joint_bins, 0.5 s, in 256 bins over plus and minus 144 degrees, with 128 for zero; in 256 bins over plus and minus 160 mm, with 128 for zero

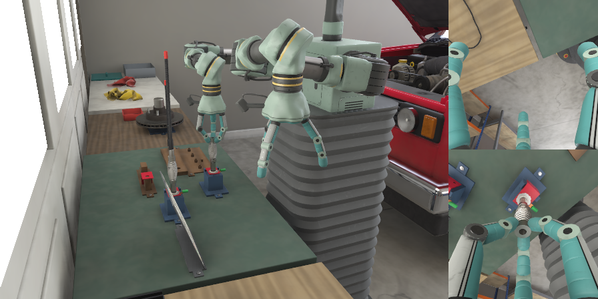R joints 92 23 -90 112 -124 109 47, 430 -54 189, 0 0 -100, -99 -11 0, 15, tips 0 -16 147, 13 8 146, -13 8 146. L joints 99 -11 79 97 -56 -127 47, 444 444 303, 0 0 -100, 0 -100 0, 142, tips 0 82 147, 71 -41 147, -71 -41 147. Torso joints 450. Base. Camera 839 1120 617, -34 -87 -35, -93 36 0

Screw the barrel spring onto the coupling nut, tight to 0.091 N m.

122 128 136 128 119 139 178 1 128 128 128 129 128 129 127 127 129 128 128 128 128 128 128 128 255 128 128 128 128 128 128 128 128 128 128 128 128 128
